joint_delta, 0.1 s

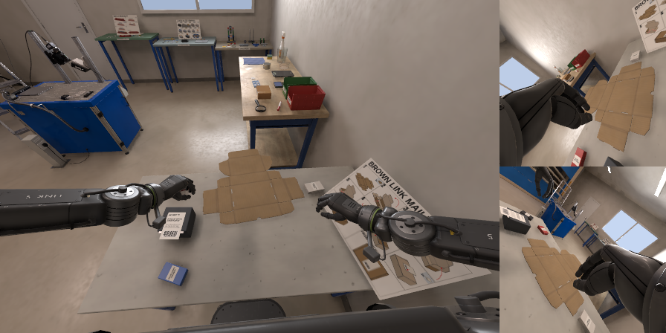R joints 10 103 -53 143 -36 -17 108, 357 -242 282, 31 21 -93, 76 53 37, 4, tips 13 31 104, 17 48 105, 4 48 105, -10 49 102, -23 50 92. L joints 116 64 -147 133 1 -27 92, 448 168 285, 25 -18 -95, -77 55 -31, 5, tips 13 -31 104, 18 -48 105, 3 -48 105, -11 -48 102, -23 -50 91. Torso joints 878. Base. Camera 132 -6 748, 67 -5 -74, -7 -100 0

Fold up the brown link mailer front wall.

R501488488494491497496501t500500500i500500500m500500500r500500500l500500500 L476501512494484497505501t500500500i500500500m500500500r500500500l500500500 T475 B500500500
